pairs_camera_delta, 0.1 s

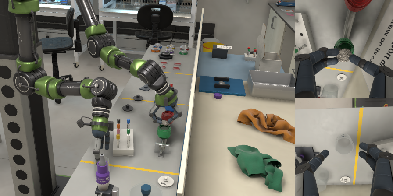R -169 200 1205, -3 90 43, 10 -43 90, 73, tips 0 -46 146, 12 45 147, -12 44 147. L 72 104 1376, -3 90 43, 100 4 -2, 22, tips 0 20 129, 12 -19 130, -12 -19 131. Base. Camera 1622, 3 -90 -43

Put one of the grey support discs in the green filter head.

R: position x=+0 y=+0 z=+0 grip=+1 thumb thumb_x=+0 thumb_y=+0 thumb_z=+0 index index_x=+0 index_y=+0 index_z=+0 middle middle_x=+0 middle_y=+0 middle_z=+0 | L: position x=-1 y=+15 z=+8 grip=-15 thumb thumb_x=+0 thumb_y=-6 thumb_z=-3 index index_x=+0 index_y=+4 index_z=-2 middle middle_x=+0 middle_y=+4 middle_z=-1 | base forward=+0 left=+0 turn_left=+0.0
